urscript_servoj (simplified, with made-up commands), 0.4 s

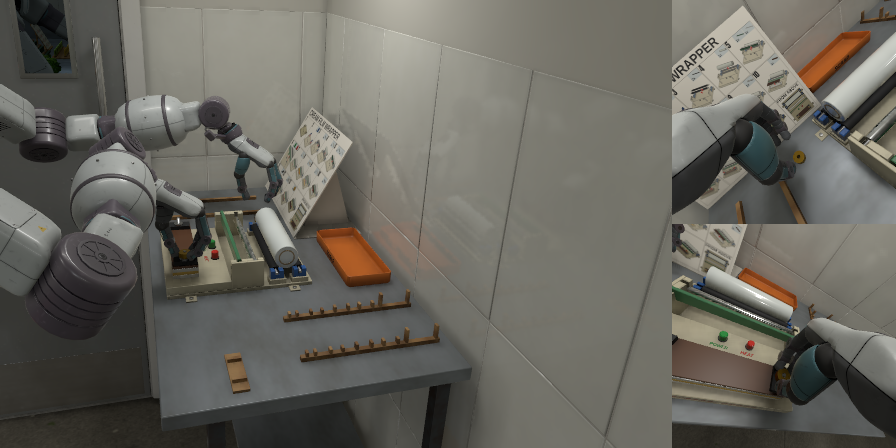R joints 70 19 -80 115 18 -106 94, 572 95 893, 1 1 -100, 97 -24 1, 15, tips 19 38 152, 34 73 154, 8 75 154. L joints 48 44 -20 84 52 -65 -5, 791 438 882, -1 0 -100, -97 25 0, 39, tips 21 -28 153, 34 -88 154, 9 -88 154. Torso joints 518. Base. Camera 523 -1140 1476, 28 88 -39, 96 -28 5
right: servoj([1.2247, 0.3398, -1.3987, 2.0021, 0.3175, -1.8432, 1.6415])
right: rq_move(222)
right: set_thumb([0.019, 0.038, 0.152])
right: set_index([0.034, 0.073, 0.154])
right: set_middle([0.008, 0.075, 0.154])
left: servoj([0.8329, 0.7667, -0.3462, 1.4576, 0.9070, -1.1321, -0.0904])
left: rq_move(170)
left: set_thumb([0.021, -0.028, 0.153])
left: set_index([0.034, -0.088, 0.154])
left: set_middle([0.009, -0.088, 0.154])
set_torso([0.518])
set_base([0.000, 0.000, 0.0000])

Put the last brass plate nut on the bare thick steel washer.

right: servoj([1.2247, 0.3385, -1.3972, 2.0035, 0.3196, -1.8501, 1.6419])
right: rq_move(215)
right: set_thumb([0.018, 0.036, 0.152])
right: set_index([0.034, 0.075, 0.154])
right: set_middle([0.008, 0.077, 0.155])
left: servoj([0.8095, 0.7342, -0.3606, 1.4097, 0.8846, -1.0710, -0.1123])
left: set_thumb([0.022, -0.028, 0.153])
set_base([0.000, 0.000, -0.0001])
